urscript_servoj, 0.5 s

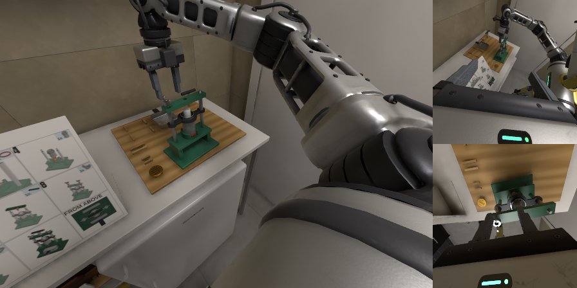R joints 104 38 -88 71 -82 104 30, 530 -249 261, -1 0 -100, 7 -100 0, 52. L joints 108 59 -42 90 -48 94 -12, 357 216 557, 26 -83 -49, -96 -29 0, 110. Torso joints 467. Base. Head -42 43. Camera 102 -55 465, 54 -49 -68, -67 -74 0
servoj([1.8176, 0.6660, -1.5426, 1.2436, -1.4373, 1.8109, 0.5223]) # right
rq_move(134) # right
servoj([1.8835, 1.0353, -0.7406, 1.5774, -0.8368, 1.6325, -0.2044]) # left
rq_move(0) # left
set_torso([0.467])
set_base([0.000, 0.000, 0.0000])
set_head([-0.7319, 0.7496])

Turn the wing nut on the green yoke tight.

servoj([1.8231, 0.8203, -1.5245, 1.4594, -1.4171, 1.8241, 0.5982]) # right
rq_move(135) # right
servoj([1.8824, 1.0365, -0.7398, 1.5771, -0.8356, 1.6330, -0.2057]) # left
